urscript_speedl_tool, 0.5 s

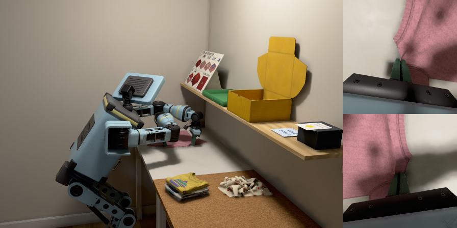R -35 815 2241, 16 99 4, 25 0 -97, 4. L 170 816 2273, -10 99 10, -24 -12 96, 3. Base. Camera 1636, 0 25 97, 100 -1 0

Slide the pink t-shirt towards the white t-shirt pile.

speedl(in_tool([-0.012, 0.070, -0.002, -0.04, -0.01, -0.03]), a=5) # right
rq_move(241) # right
speedl(in_tool([0.012, -0.068, -0.008, 0.10, 0.00, -0.01]), a=5) # left
rq_move(255) # left
set_base([0.000, 0.000, 0.000])
